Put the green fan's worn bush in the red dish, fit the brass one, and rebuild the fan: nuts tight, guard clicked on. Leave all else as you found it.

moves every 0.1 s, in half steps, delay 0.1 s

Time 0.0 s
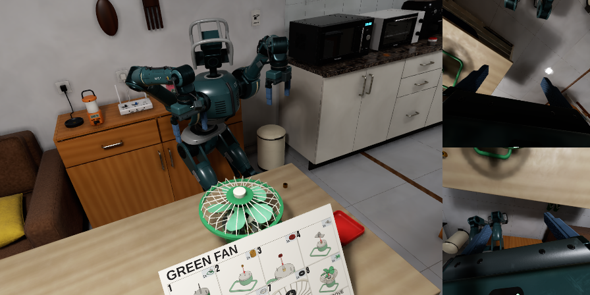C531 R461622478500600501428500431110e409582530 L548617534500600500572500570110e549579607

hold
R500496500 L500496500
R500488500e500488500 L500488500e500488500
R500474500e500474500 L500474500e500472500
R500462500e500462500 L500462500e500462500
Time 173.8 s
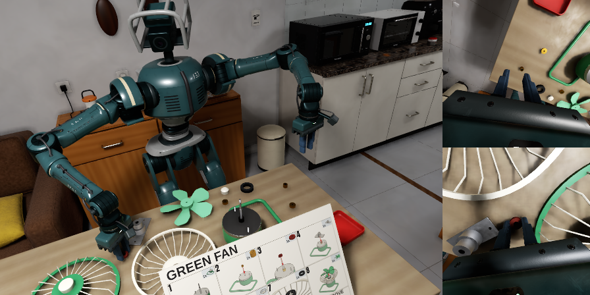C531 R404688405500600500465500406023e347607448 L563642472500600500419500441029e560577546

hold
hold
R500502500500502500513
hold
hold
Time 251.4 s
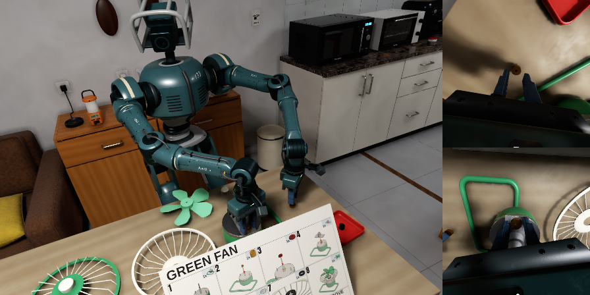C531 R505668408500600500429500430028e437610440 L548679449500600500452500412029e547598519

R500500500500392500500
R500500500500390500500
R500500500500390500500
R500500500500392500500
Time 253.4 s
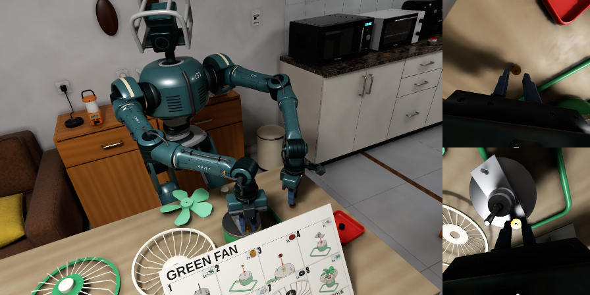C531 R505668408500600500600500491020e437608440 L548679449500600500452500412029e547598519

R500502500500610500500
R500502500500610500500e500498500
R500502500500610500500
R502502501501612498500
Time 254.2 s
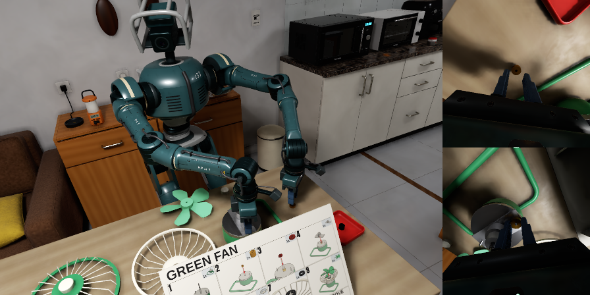C531 R505668408500600500494500400020e437609440 L548679449500600500452500412029e547598519

R501502498501610498500
R501502498501610498500e498500499
R501502498500612500500
R501502498500612500500
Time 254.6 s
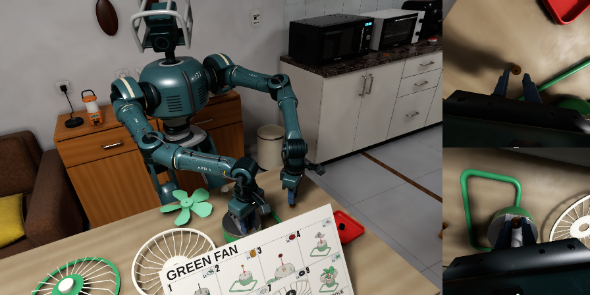C531 R505668408500600500423500437020e437610440 L548679449500600500452500412029e547598519

R501502498500610500500
R501502498500610500500
R500502497500612500500e497498500
R500502497500612500500
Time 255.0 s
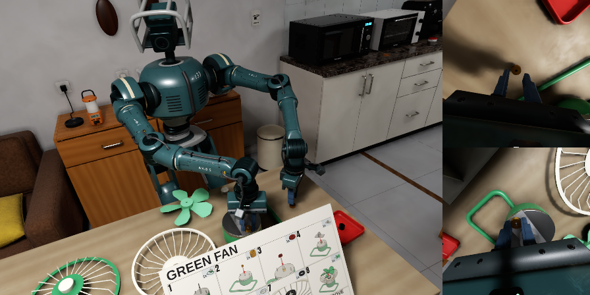C531 R505668408500600500401500514020e437611440 L548679449500600500452500412029e547598519

R500502497500610500500
R500502497500610500500
R498502499500604500500
R498502499500566500500
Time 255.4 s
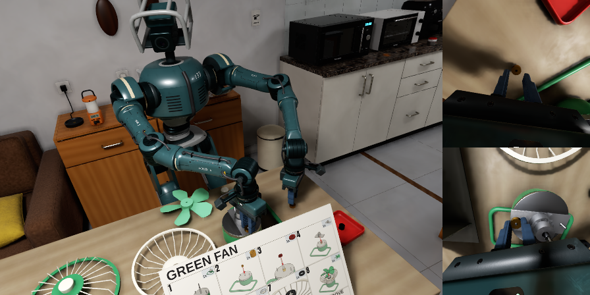C531 R505668408500600500450500587020e438611441 L548679449500600500452500412029e547598519

R498502499500526500500
hold
hold
R498502499500546500500
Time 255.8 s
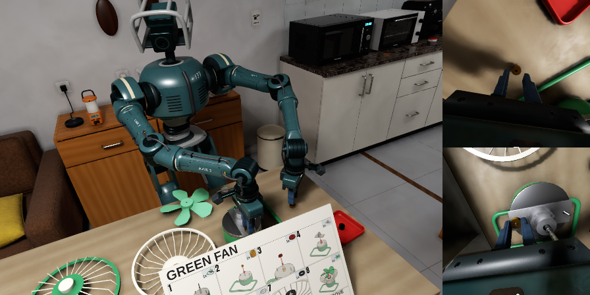C531 R505668408500600500460500591020e437612441 L548679449500600500452500412029e547598519

R498502499500584500500e498500499
R498502499500566500500
hold
hold
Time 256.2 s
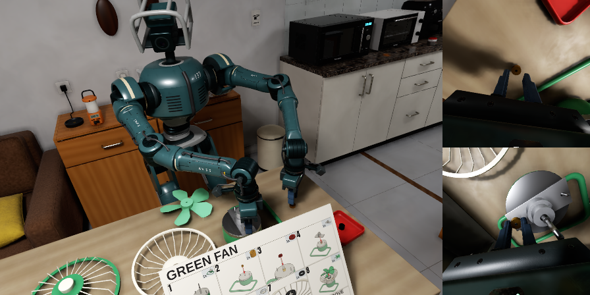C531 R505668408500600500498500600020e437612441 L548679449500600500452500412029e547598519

hold
R498502499500504500510 L501518498500512500500
R498502499500504500508 L501534498500522500500
L500534500500526500500
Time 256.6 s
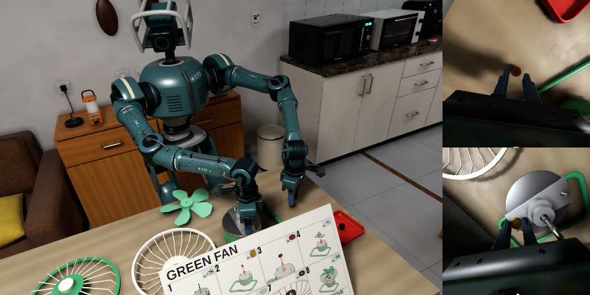C531 R505669407500600500499500600029e437612441 L548683449500600500445500417029e546601518

L500524500498526499500
L500512500498516499500
L497504500500506500500
L498500499
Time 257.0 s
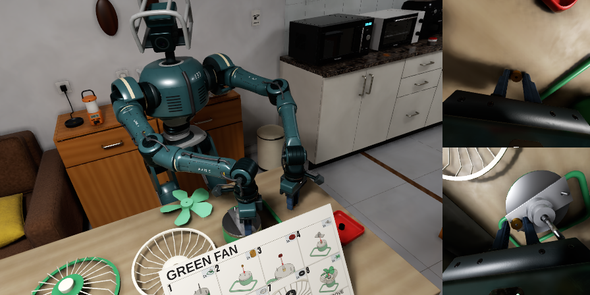C531 R505669408500600500500500600028e437612441 L548686449500600500435500424029e546603518

L500500500500500500471
hold
hold
hold
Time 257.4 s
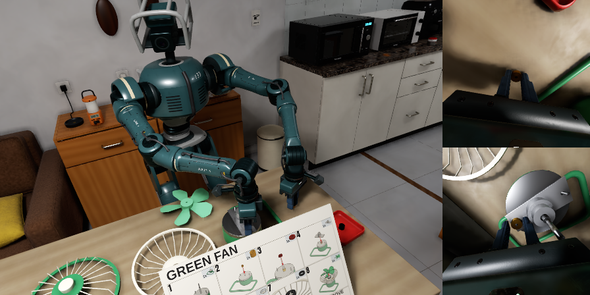C531 R505668408500600500500500600028e437612441 L548686448500600500435500424021e546603518

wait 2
R500478500500486500500 L500490500
R500458500500472500500 L500482500500494500500
R500448500500466500500 L500484500500468500500
R494452501500466500500 L500494500500442500500
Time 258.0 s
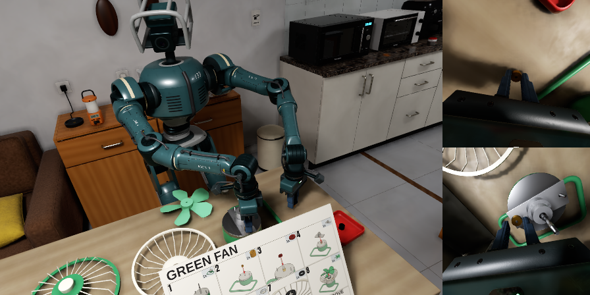C531 R505664407500600500490500599028e437610440 L548684448500600500436500423021e546602518

R471470495500466500500 L500500500500430500500
R443488488500466500500 L498500499500426500500
R427502483500466500500 L498500499500426500500
R427508483500466500497e423506472 L497494498500430500500
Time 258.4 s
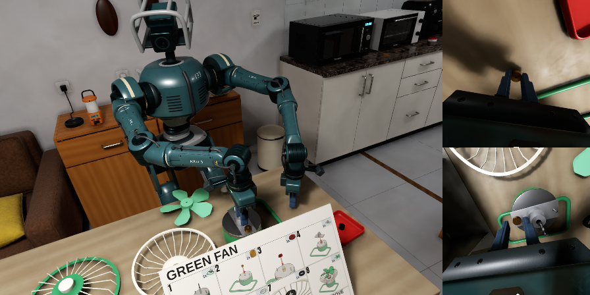C531 R499657406500600500465500593028e429608436 L548684449500600500480500402021e546601518

R428512485502466501497 L475470490500446500500
R427512483502468501500 L448446482500462500500
R425514485500468500500 L430440476500470500500
R425514485500466500500 L424446474500470500500
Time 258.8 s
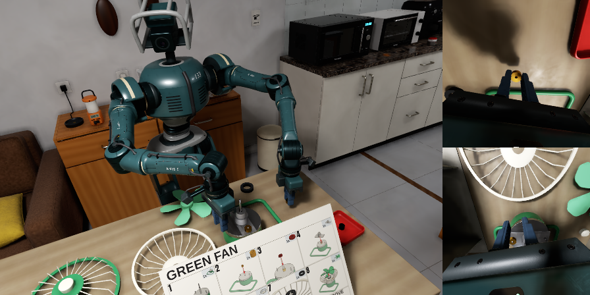C531 R483659403500600500442500581025e413610431 L543678446500600500521500402021e545596517

R428514485500466500500 L420452473500470500500e464464472
R428514485500466500500 L417456470500472500500
R427516483500468500500 L415458472500472500500
R427514483500468500500 L415460472500472500500
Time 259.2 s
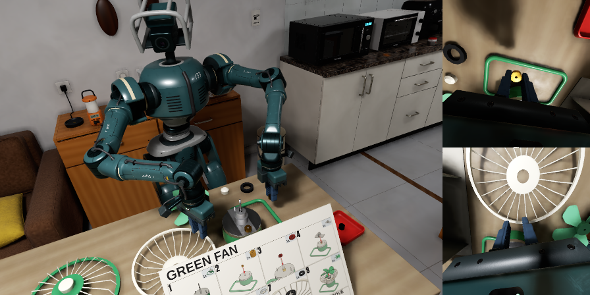C531 R467662399500600500423501564025e397612430 L525667440500600500542500409021e537589511

R428516485502466501500 L415464469499472502500
R428516485500466503500e444492507 L413466468499470502500
R428516485499466502500 L412476469500470500500
R427514486500466500497 L420484473500474500500
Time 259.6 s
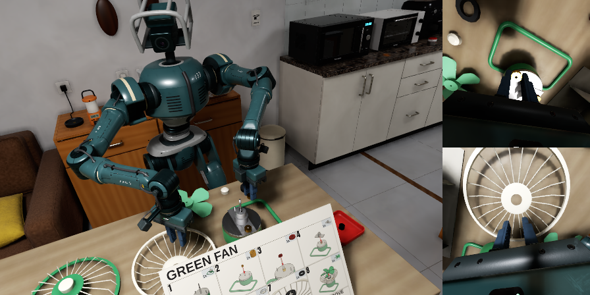C531 R449666395500600500408500540025e381611431 L504658433500600500563500422021e522585502

R425516485500466500500 L450494483500484500500
R427516483500466500500 L482498494
R431516484500466500500
R430516486500468500500
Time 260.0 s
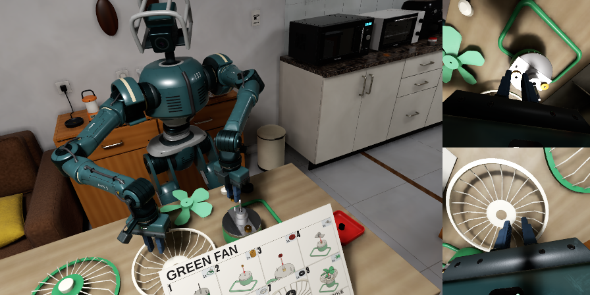C531 R435669392500600500402500518022e372611434 L495657430501600500570500429021e517586500

R427516483500468500500
R431514484500468500500
R459508491499480502500
R486504499
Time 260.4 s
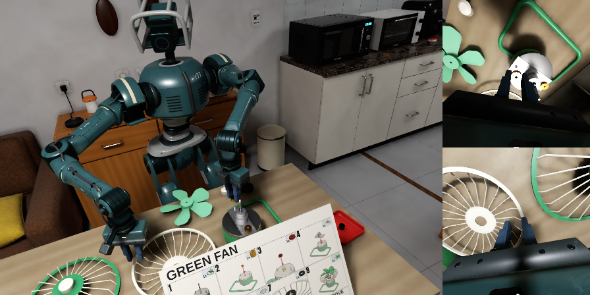C531 R420673389501600500400501494022e363610438 L495657430500600500570500429021e517586500

hold
hold
L500524500
L502544501
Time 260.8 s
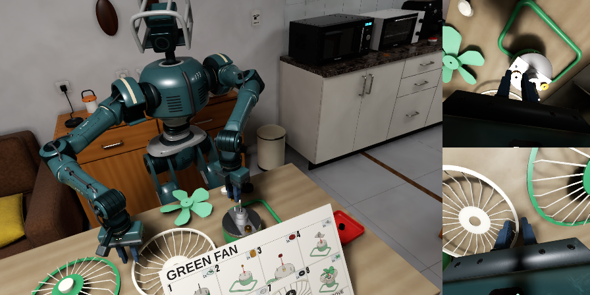C531 R418673389500600499400500491022e362610438 L495657430500600500570500429021e517586500

L500534500
L501512498
L500510500
L500514500
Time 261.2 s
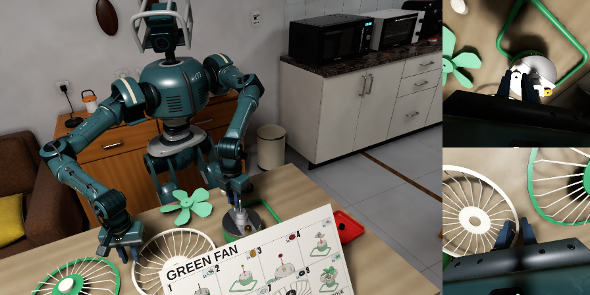C531 R418673389500600499400500491022e362610438 L496663430500600500570500429021e516590499

L500510500
hold
hold
hold
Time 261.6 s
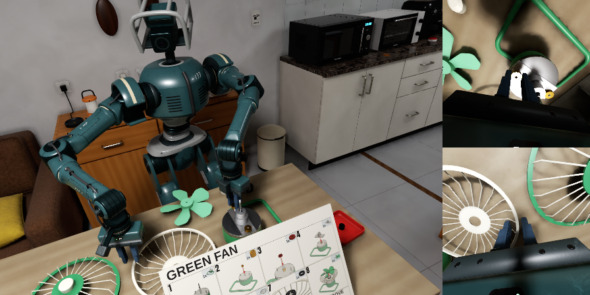C531 R418673389500600499400500491022e362610438 L496665430500600500570500429021e516591499

L500510500
L500520500500508500500
L498516499500546500500
L498506499500586500500
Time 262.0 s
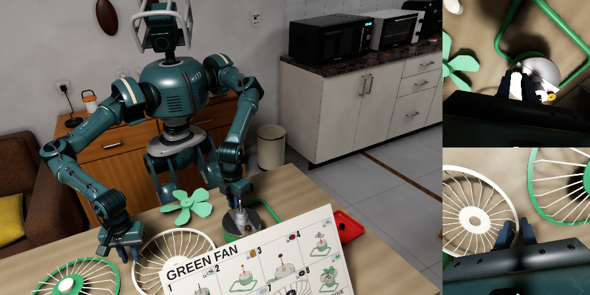C531 R418673389500600499400500491022e362610438 L496667430500600500565500424021e516592499

L498506499500608500500
L500506500500612500500
L500506500500612500500
L500506500502614501500
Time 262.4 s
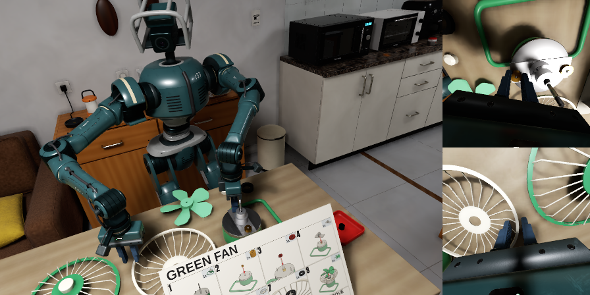C531 R418673389500600499400500491022e362610438 L496667430501600500494500400021e517594499

L498506499502614501500
L498506499500612500500
R501500498 L500504500500612500500
L500504500500614500500
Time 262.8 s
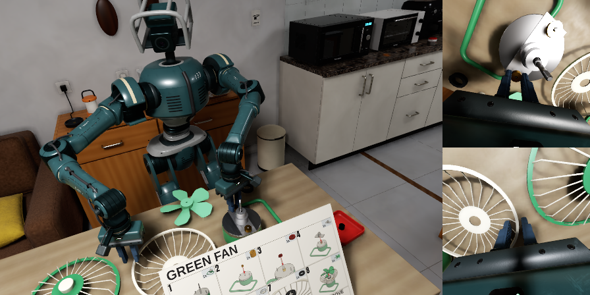C531 R418673389500600499400500491022e362610438 L496667430500600500422500438021e517596500

L499504502500614500500
L499504502500612500500
L500504500500612500500
L500504500500612500500
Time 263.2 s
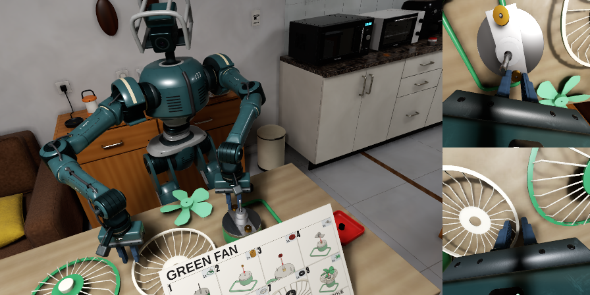C531 R418673389500600499400500491022e362610438 L496667430500600499401500516021e518597500

L500504500500612500500
L500504500501614498500
L500504500501614498500
L500504500500612500500
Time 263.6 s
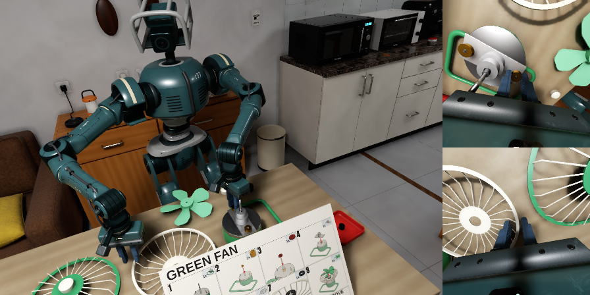C531 R418673389500600499400500491022e362610438 L496667430500600500446500584021e518598500

L500504500500612500500
L500504500500612500500
L500504500502612501500
L500504500500614500500
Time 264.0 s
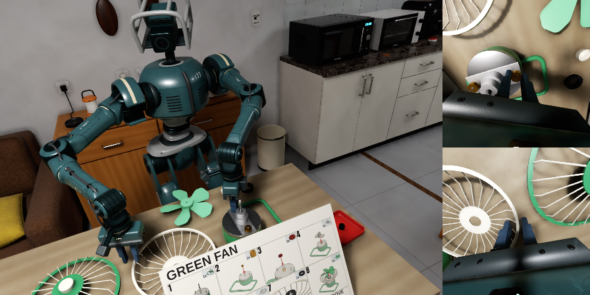C531 R418673389500600499400500491022e362610438 L496667430500600500535500594021e519599500

L500504500500614500500
L500504500501612498500
L500504500501612498500
L500504500500606500500
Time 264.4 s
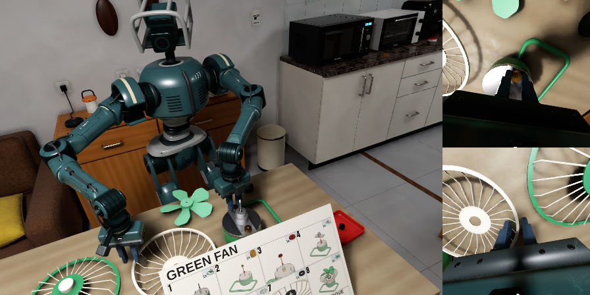C531 R418673389500600499400500491022e362610438 L496667430500600500589500546021e519600500

L500504500500566500500
L500504500500526500500
hold
hold
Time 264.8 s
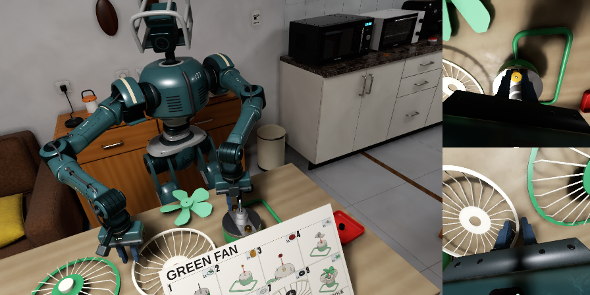C531 R418673389500600499400500491022e362610438 L496667430500600499600500508021e519600500

L500504500500456500510e497492498
L500504500500412500508
L500504500500394500500
L498500499500394500500
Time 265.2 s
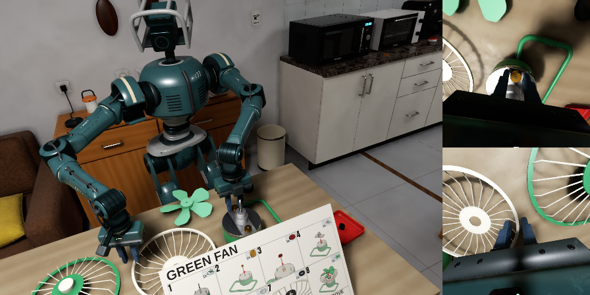C531 R418673389500600499400500491022e362609438 L496668430500600500588500548029e519599500

L498498499500394500500
L500498500500394500500
L500500500500394500500
L500500500500394500500
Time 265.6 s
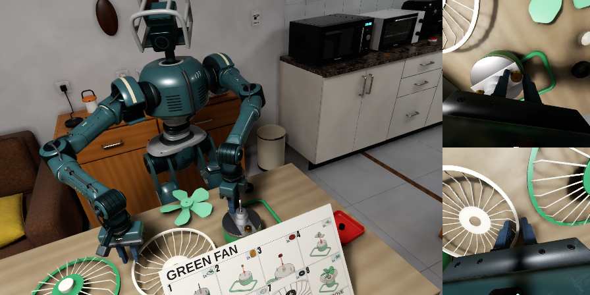C531 R418673389500600499400500491022e362609438 L496668430500600500528500596029e518599500

L500500500500394500500
L500498500500396500500
L500500500500396500500
L500500500500394500500
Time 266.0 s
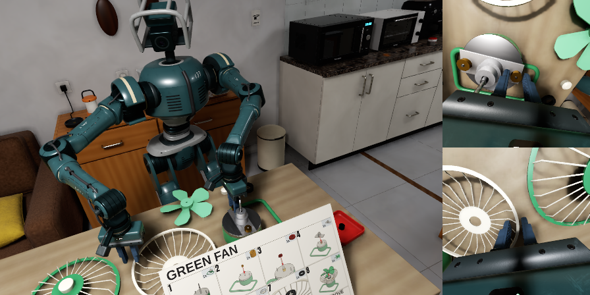C531 R418673389500600499400500491022e362609438 L495668430500600500452500588029e518598500

L500500500500394500500
L500500500498394499500
L500500500498394499500e500486500
L500498500500394500500
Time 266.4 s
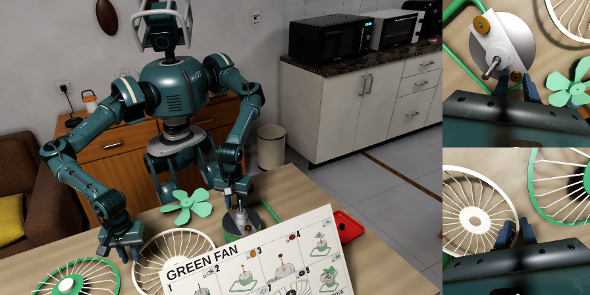C531 R418673389500600499400500491022e362609438 L495668430500600500404500527029e518598500

L500498500500394500500
L500500500500394500500
L500500500500396500500
L500500500500396500500
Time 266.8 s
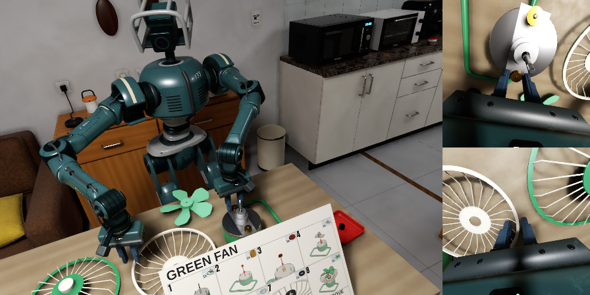C531 R418673389500600499400500491022e362609438 L496668430500600500413500450029e517596500

L500500500500394500500
L500500500500394500500
L500500500500394500500
L499500502500394500500
